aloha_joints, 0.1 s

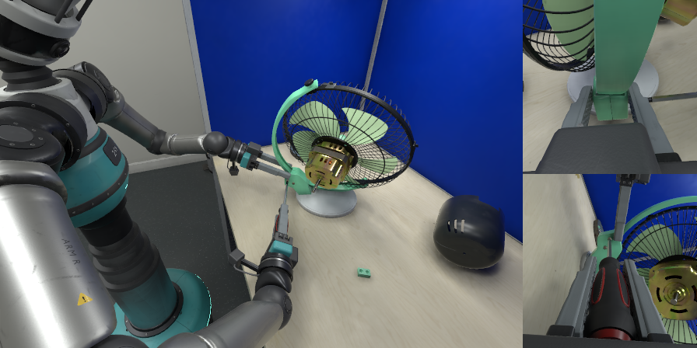R joints 53 64 -97 93 -152 -44 -41, 418 -117 76, 43 90 -2, 29 -12 95, 30. L joints 18 33 -40 118 7 -43 32, 495 37 90, 84 -42 -35, -45 -89 0, 38. Torso joints 156. Camera 256 -515 507, 22 78 -58, 95 -30 -3
[0.317, 0.578, -0.695, 2.053, 0.118, -0.756, 0.566, 0.48, 0.931, 1.114, -1.689, 1.623, -2.661, -0.771, -0.710, 0.37, 0.156]

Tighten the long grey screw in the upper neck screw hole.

[0.319, 0.580, -0.701, 2.055, 0.127, -0.749, 0.563, 0.33, 0.940, 1.110, -1.691, 1.625, -2.665, -0.756, -0.703, 0.00, 0.156]
